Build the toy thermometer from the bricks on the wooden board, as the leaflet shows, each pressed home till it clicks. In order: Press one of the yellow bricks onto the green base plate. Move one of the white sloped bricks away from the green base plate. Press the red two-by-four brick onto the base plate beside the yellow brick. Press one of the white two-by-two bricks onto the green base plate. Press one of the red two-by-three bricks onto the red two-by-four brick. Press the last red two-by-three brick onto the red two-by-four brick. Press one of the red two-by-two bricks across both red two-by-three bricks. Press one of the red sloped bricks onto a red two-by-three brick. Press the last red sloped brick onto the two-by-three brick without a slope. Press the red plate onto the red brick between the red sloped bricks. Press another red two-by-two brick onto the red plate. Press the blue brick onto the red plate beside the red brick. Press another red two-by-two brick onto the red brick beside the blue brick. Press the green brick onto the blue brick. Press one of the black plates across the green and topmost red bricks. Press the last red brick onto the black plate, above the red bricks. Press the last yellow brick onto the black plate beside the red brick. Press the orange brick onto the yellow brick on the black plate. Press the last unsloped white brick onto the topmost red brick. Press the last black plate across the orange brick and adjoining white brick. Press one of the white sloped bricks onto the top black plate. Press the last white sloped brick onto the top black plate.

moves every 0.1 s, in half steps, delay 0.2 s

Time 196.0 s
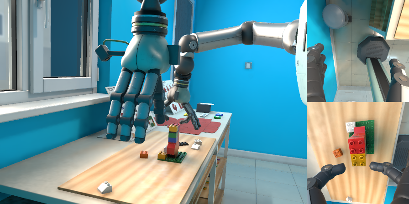C507 R523553525489599504594511469044t500468629i523599633m500529631r477596634e597459544 L498523367500600500535500594126t500576645i523426647m500426647r477426647e519438298

R476494496499550502500i500502498e468496489
R473500498499562502500e459494484
R470506496499568504500r500501499
R470512496499570504500i500503497
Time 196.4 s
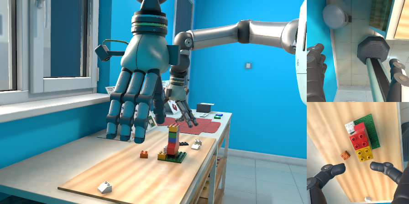C507 R518552525491599507579512440044t500468629i523602630m500530631r477602630e593458542 L498523367500600500535500594126t500576645i523426647m500426647r477426647e519437298

R472518497499570504500e454506481
R471522499497572503500i500504496e449498475
R471522499497572503500i500504496
R473522498497572503500
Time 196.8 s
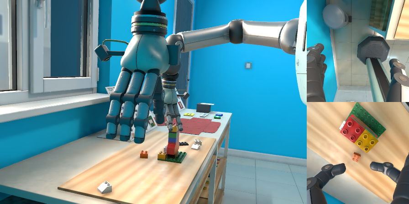C507 R512554524493599510544512411044t500468629i523600632m500530631r477602629e584459538 L498523367500600500535500594126t500576645i523426647m500426647r477426647e519437298

R475524498497570503500
R477526499497570503500
R477528499496570505500e466524480
R477528499496572505500e464512475
